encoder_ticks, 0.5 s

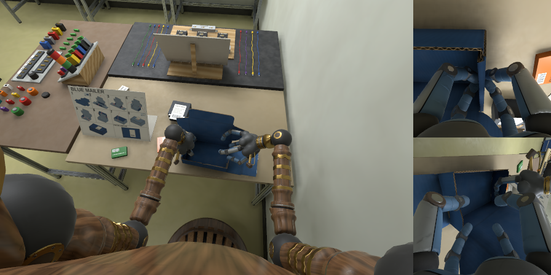R joints -21 1 20 94 49 -90 -40, 558 -21 130, 5 76 -65, 72 42 55, 80, tips 0 -50 179, 49 0 179, 0 50 179, -48 0 179. L joints -29 -5 24 99 3 -77 -42, 581 202 38, 28 -5 -96, -64 74 -23, 10, tips 0 18 172, 14 -2 165, 3 -12 171, -15 3 172. Torso joints 572. Base. Camera 100 11 1020, 49 8 -87, 16 -99 0
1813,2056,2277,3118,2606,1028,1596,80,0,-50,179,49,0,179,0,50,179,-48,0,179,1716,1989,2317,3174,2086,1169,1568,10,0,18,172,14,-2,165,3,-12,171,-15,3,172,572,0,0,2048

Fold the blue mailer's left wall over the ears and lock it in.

1829,2059,2290,3069,2700,1040,1540,74,0,-48,179,47,0,178,0,47,179,-47,0,179,1717,1989,2318,3171,2089,1170,1566,0,4,14,170,-8,2,144,-15,4,161,7,-18,153,572,0,0,2048
